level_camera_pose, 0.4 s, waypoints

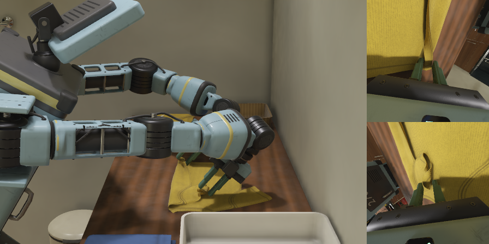R 56 618 1364, -64 77 2, 76 64 -2, 24. L -8 623 1602, -64 77 2, -77 -64 2, 24. Base. Camera 649, 0 30 95, 100 2 0
R514654591436577502576564498024 L498656650436577502423436502024 B500500500

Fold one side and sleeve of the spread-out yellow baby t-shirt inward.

R514654591436577502577564498024 L500656651436577502423436502026
